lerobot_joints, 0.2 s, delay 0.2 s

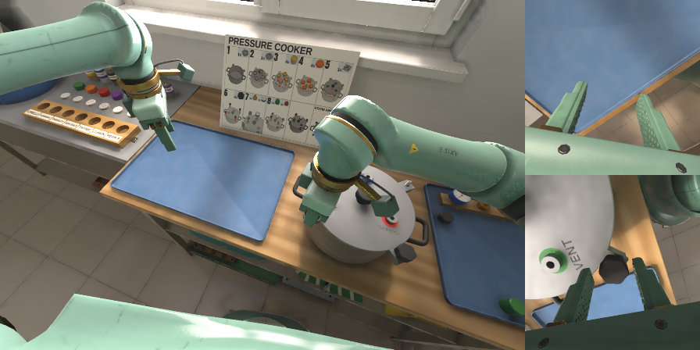R joints 78 26 -75 125 -151 132 159, 360 -70 931, 0 1 -100, -92 39 1, 45. L joints 102 56 -91 106 126 -109 21, 485 280 973, 1 -1 -100, -90 -44 -1, 56. Torso joints 291. Base. Head 8 54. Camera 157 10 1317, 58 8 -81, 14 -99 0
{"right_j1.pos": 77.8, "right_j2.pos": 26.1, "right_j3.pos": -74.7, "right_j4.pos": 124.7, "right_j5.pos": -151.2, "right_j6.pos": 131.7, "right_j7.pos": 159.3, "right_grip.pos": 41, "left_j1.pos": 101.8, "left_j2.pos": 56.2, "left_j3.pos": -91.2, "left_j4.pos": 106.4, "left_j5.pos": 126.5, "left_j6.pos": -109.0, "left_j7.pos": 21.0, "left_grip.pos": 51, "t1.pos": 291.4, "forward.pos": 0.0, "left.pos": 0.0, "turn_left.pos": 0.0, "pan.pos": 8.1, "tilt.pos": 54.1}

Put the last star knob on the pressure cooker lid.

{"right_j1.pos": 86.0, "right_j2.pos": 37.9, "right_j3.pos": -74.5, "right_j4.pos": 127.6, "right_j5.pos": -138.4, "right_j6.pos": 126.8, "right_j7.pos": 128.6, "right_grip.pos": 41, "left_j1.pos": 101.8, "left_j2.pos": 56.2, "left_j3.pos": -91.2, "left_j4.pos": 106.4, "left_j5.pos": 126.5, "left_j6.pos": -109.0, "left_j7.pos": 21.1, "left_grip.pos": 51, "t1.pos": 291.5, "forward.pos": 0.1, "left.pos": 0.0, "turn_left.pos": 0.0, "pan.pos": 8.0, "tilt.pos": 54.1}
